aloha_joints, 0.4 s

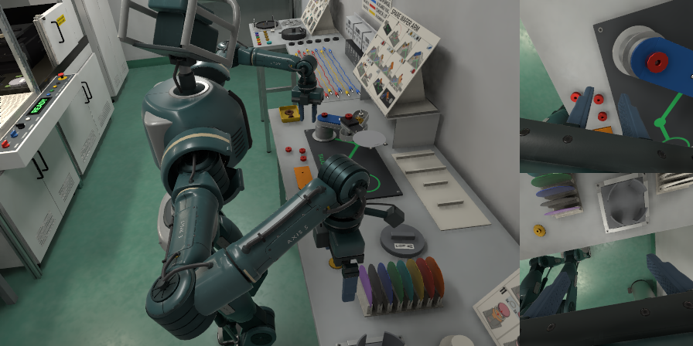R joints 99 99 -75 120 102 -111 24, 284 -445 263, 1 0 -100, -1 -100 0, 110. L joints 81 77 -87 109 -94 85 -88, 404 388 110, 1 0 -100, 87 -49 1, 36. Torso joints 440. Base. Camera 137 -890 837, 4 80 -60, 99 -11 -9
[1.416, 1.347, -1.520, 1.894, -1.639, 1.482, -1.539, 0.33, 1.727, 1.726, -1.303, 2.103, 1.772, -1.939, 0.419, 1.00, 0.440, 0.000, 0.000, 0.000]

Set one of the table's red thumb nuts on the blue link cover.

[1.283, 1.466, -1.550, 2.139, -1.743, 1.362, -0.599, 0.33, 1.726, 1.726, -1.303, 2.103, 1.772, -1.939, 0.419, 1.00, 0.440, 0.000, 0.000, 0.000]
